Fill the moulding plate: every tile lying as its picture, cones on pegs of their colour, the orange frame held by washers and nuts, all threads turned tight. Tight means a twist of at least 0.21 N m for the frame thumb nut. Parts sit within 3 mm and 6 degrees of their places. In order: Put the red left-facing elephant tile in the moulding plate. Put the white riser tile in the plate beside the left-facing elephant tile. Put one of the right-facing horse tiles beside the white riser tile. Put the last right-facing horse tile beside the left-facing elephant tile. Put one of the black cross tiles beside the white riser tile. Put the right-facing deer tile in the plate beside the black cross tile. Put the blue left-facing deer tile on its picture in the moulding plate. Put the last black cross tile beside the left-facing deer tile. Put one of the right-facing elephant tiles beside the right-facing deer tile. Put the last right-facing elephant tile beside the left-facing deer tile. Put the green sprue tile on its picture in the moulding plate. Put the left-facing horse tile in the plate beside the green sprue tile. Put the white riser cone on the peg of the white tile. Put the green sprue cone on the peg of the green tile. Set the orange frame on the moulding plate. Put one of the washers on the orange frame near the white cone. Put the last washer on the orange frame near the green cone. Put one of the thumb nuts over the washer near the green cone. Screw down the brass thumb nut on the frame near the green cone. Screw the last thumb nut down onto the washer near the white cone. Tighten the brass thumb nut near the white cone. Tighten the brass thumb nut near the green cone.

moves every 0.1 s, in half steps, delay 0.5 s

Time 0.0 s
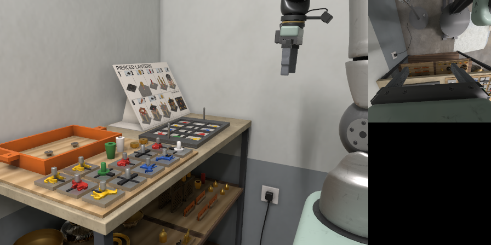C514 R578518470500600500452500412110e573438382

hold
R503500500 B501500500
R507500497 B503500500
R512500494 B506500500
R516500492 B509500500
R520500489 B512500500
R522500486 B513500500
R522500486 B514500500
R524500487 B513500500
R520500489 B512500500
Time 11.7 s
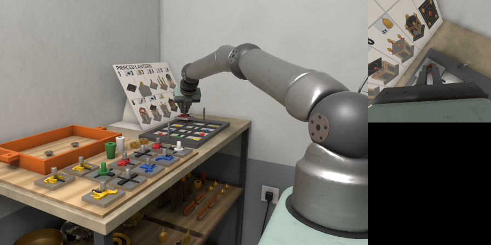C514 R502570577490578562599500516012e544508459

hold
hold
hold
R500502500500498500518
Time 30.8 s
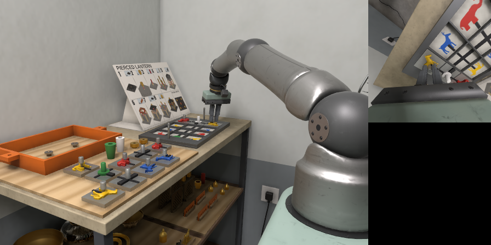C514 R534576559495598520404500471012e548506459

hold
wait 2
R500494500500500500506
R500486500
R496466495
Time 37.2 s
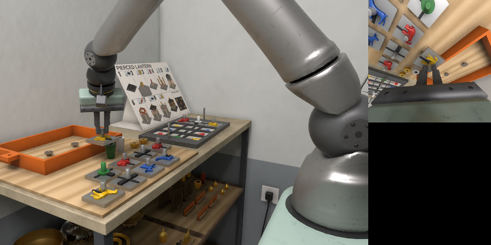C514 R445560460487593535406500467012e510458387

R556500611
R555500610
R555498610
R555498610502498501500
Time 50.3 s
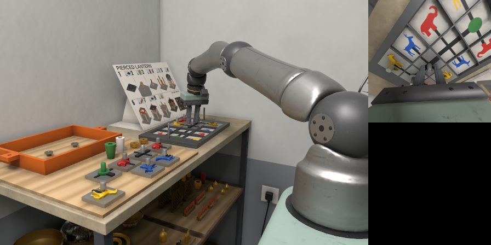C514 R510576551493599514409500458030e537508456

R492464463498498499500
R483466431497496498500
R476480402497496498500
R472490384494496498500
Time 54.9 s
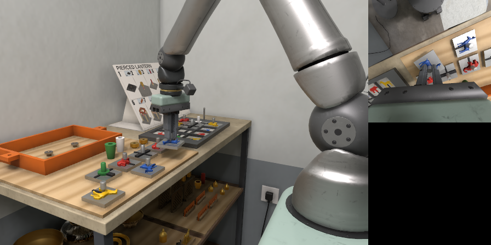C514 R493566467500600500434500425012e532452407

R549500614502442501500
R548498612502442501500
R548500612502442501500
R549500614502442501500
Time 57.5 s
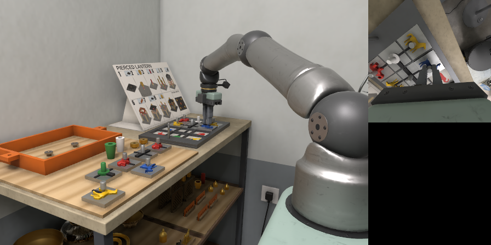C514 R526576543500600500558500418012e549501457

hold
hold
hold
R500494500500500500506
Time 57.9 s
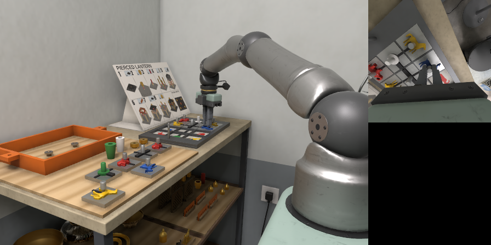C514 R526576543500600500558500418012e549501458

R500484500
R495472489
R486462471
R475464445499498502500
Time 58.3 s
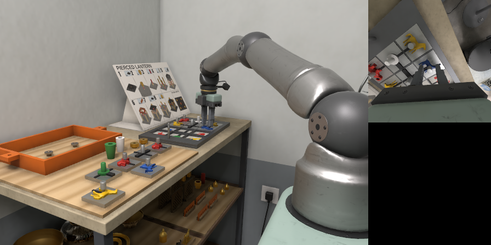C514 R526577543500600500558500418030e549501458

R463480417498496503500
R454490399497496505500
R451492392497496505500
R453494393495498504500
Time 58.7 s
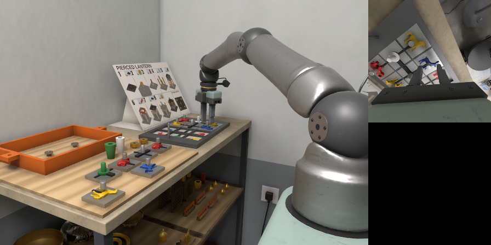C514 R524571540500600500558500418036e549495455

R450496391495496504500
R450496391495496504500
R451494392495496504500
R451494392497496505500
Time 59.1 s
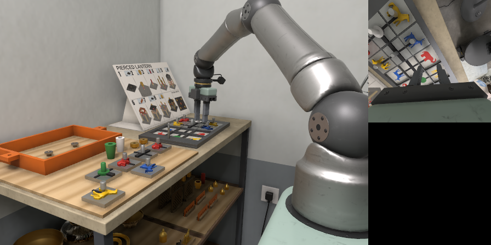C514 R515568520496600498560501420036e548474443

R453494393497496505500
R453494393495496504500
R450494394495496504500
R451494392495496504500
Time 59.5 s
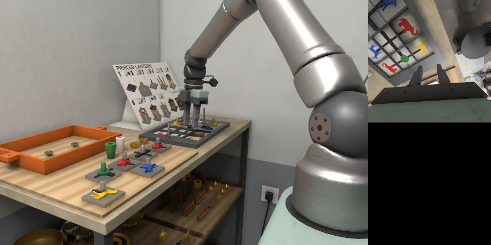C514 R504566495493600495562500422036e547462431

R451494392495496504500
R450494394497496505500
R453494393497496505500
R457494401495496504500
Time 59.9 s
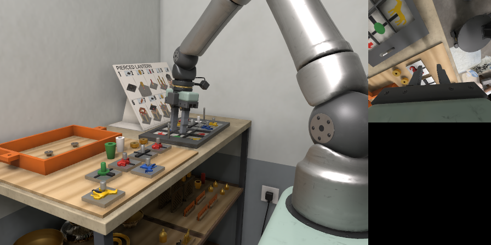C514 R493565471490599492564500424036e545454419

R461496416496496502500
R471500440
R486504471499500502500
R496510492
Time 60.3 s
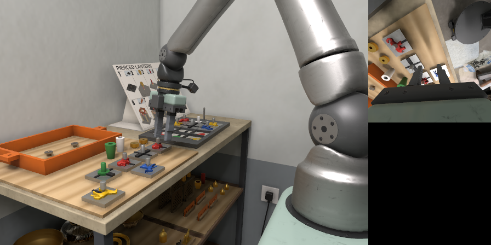C514 R483564447487599489567501426036e544448409

R500514497
R498512499
R500506500
hold
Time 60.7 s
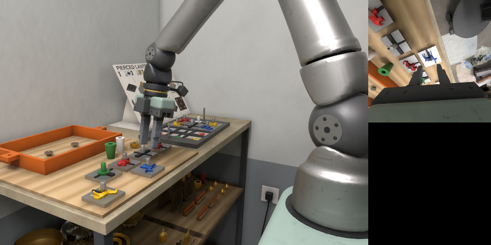C514 R477564434486598488568500427036e542447404

hold
hold
hold
R500508500
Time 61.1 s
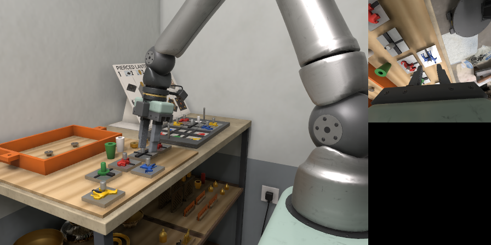C514 R476566433486598487568500427036e541447405

R503516500
R503530500498498499500
R500538500
R499534502500500500500
R500520500502500501464
R500508500
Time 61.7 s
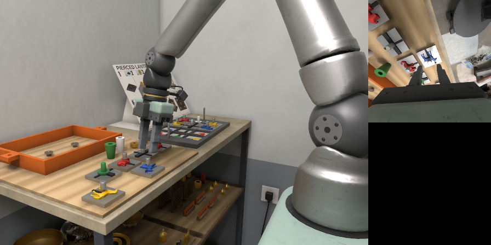C514 R476567433486598487568500427036e541448406

hold
hold
hold
R500494500
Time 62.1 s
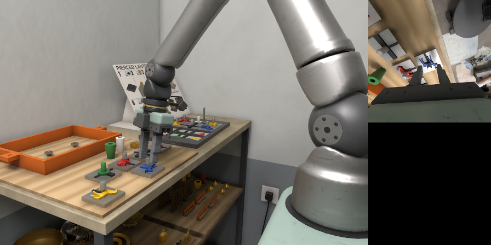C514 R477574433486598487568500427031e538451410

R500480503
R501452508500504500500
R501428520500508500500
R503422551500520500500
R509434585498534499500
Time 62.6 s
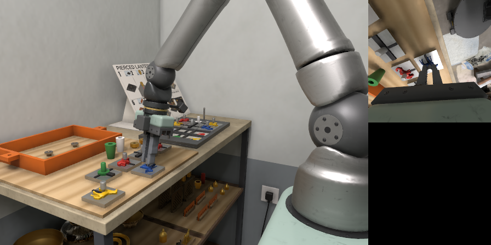C514 R477574433486598487569500427012e538450410

R510458607497542500500
R508480616500546500500
R510494620502548501500
R510500620502548501500
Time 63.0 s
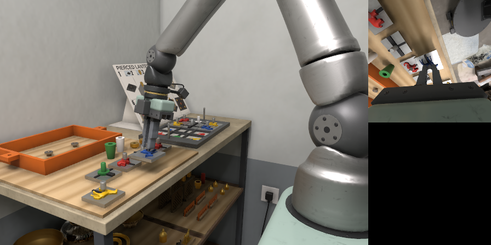C514 R477561439485598489562500422012e543447405

R510502620500548500500
R510500620500548500500e473538545
R512500619502548501500e473542545
R510500617503546500500e477546550
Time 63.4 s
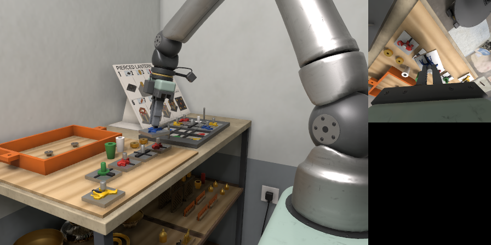C514 R479555464482598493532500405012e543450412

R510500620501548498500
R510500620500548500500
R510500620502548501500
R512500619502546501500
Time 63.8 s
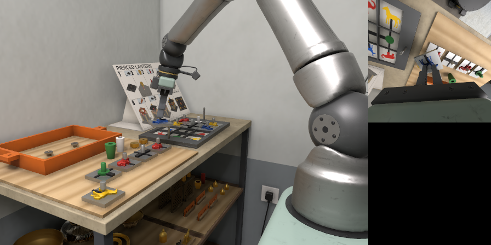C514 R482555491481598500495499400012e538459422

R509504605502542501500
R508508596502538501500
R507518581502532501500
R506538558500522500500
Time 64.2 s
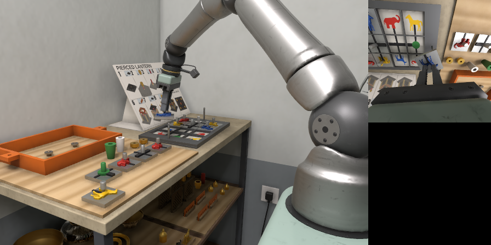C514 R484555518483598507459500409012e532473435

R500550534501512498500
R501554516503506500500
R501544506502502501500
R500524500
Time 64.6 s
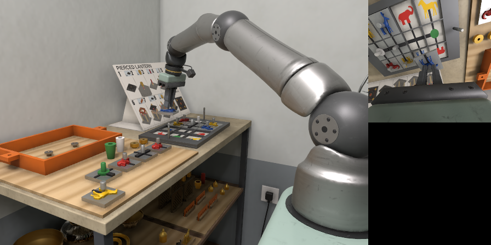C514 R486558539486598512434499425012e530496449

R500512500
hold
hold
R500500500
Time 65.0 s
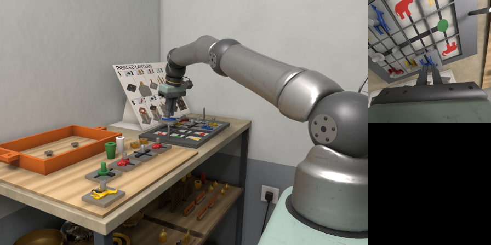C514 R486569544487598513429500429012e529506453

hold
hold
R500504500500498500500
R501510498
R501518498
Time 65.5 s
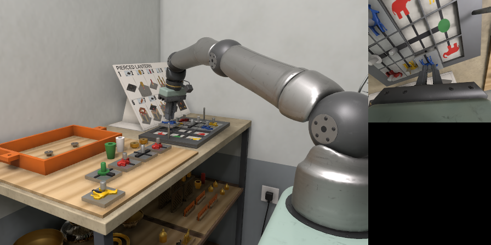C514 R486571544486598513429500429012e529507453

R500520500
R499518502
R500512500
R500504500
R500502500
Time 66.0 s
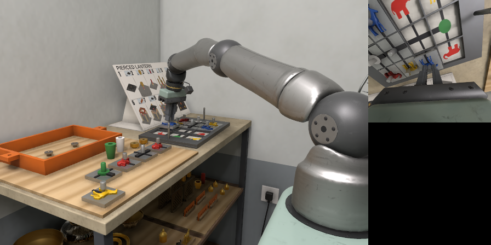C514 R487573544486598513430500429012e529507453

hold
hold
R500502500500500500518
hold
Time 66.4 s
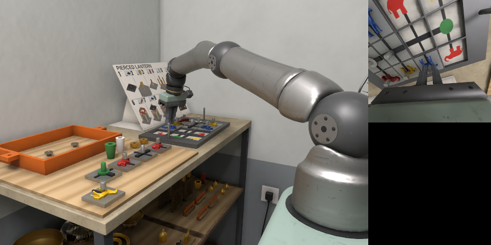C514 R487576544486598513430500428012e529508453

R500502500
hold
R500494500500500500506
R500484500
R499464492
R496440478498498499500
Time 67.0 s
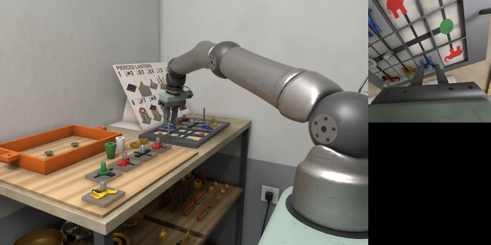C514 R487576544487598513430500429030e529508453

R490434451497494498500
R483452417495490497500
R475472389495488494500
R475488379495488494500
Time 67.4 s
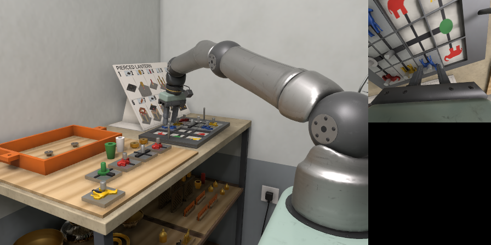C514 R487574544486598513430500429036e529505452

R476498378495488494500
R476502378493488493500
R475502377493486493500
R475502377496486492500
